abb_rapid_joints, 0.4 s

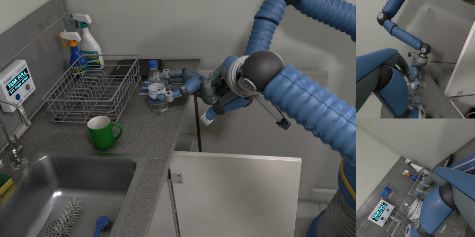R joints 123 -1 38 100 28 81 49, 872 -9 1011, 89 45 -1, 45 -89 2, 99, tips 26 12 199, 37 137 200, 7 138 200, -22 138 194. L joints 143 68 65 103 -41 -59 -87, 626 316 1144, 68 -19 -71, 24 97 -3, 29, tips 29 -37 178, 30 -113 180, 11 -70 119, -19 -65 106. Torso joints 69. Camera 489 1186 1719, 21 -80 -56, -98 -19 -10
T_ROB_R: MoveAbsJ [123.2,-0.8,37.6,100.0,28.4,81.1,48.9], vmax, fine, tool0;
T_ROB_R: g_MoveTo 99.3;
T_ROB_R: Set_thumb [26.4,11.9,198.5];
T_ROB_R: Set_index [37.4,136.6,199.8];
T_ROB_R: Set_middle [6.7,137.6,199.9];
T_ROB_R: Set_ring [-22.1,138.2,194.0];
T_ROB_L: MoveAbsJ [142.6,68.4,65.4,103.5,-40.6,-58.7,-86.6], vmax, fine, tool0;
T_ROB_L: g_MoveTo 29.0;
T_ROB_L: Set_thumb [29.2,-36.8,177.8];
T_ROB_L: Set_index [30.4,-113.3,179.9];
T_ROB_L: Set_middle [10.8,-70.0,119.4];
T_ROB_L: Set_ring [-18.5,-64.9,106.1];
Set_torso [69.0];

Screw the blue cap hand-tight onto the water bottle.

T_ROB_R: MoveAbsJ [123.4,-0.6,37.6,100.8,28.3,81.5,49.1], vmax, fine, tool0;
T_ROB_R: g_MoveTo 100.4;
T_ROB_R: Set_thumb [26.4,11.4,198.5];
T_ROB_R: Set_index [37.3,137.1,199.7];
T_ROB_R: Set_middle [6.7,138.2,199.9];
T_ROB_R: Set_ring [-22.0,139.1,193.9];
T_ROB_L: g_MoveTo 29.1;
T_ROB_L: Set_thumb [29.1,-36.9,177.8];
T_ROB_L: Set_index [30.6,-113.9,180.4];
T_ROB_L: Set_middle [10.8,-70.0,119.5];
T_ROB_L: Set_ring [-18.5,-64.9,105.4];
